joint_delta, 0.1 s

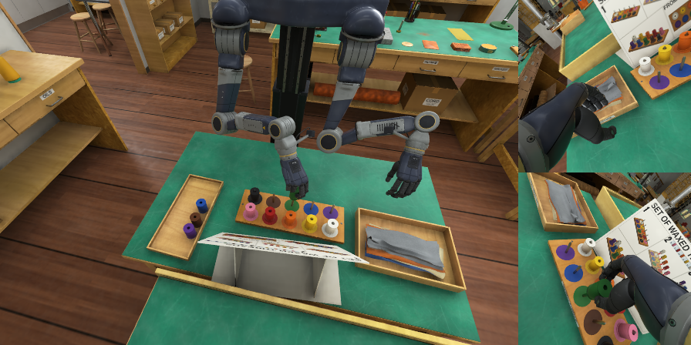R joints 0 24 -56 98 7 -76 22, 403 100 130, 0 0 -100, 79 61 0, 31, tips 14 22 125, 23 68 125, 7 69 126, -10 43 56, -22 42 51. L joints 2 25 74 109 15 -111 -67, 327 425 151, 0 -12 -99, -100 0 0, 47, tips 15 -16 124, 21 -78 125, 4 -78 125, -13 -78 122, -28 -80 109. Torso joints 673. Base. Camera 924 78 836, -62 -14 -77, -22 98 0

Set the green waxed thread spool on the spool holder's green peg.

R503494498498497507498485t500512498i499495499m500492498r500500500l501499501 L500500500500500500500499t500500500i500500500r500500500l500500500 B500500500
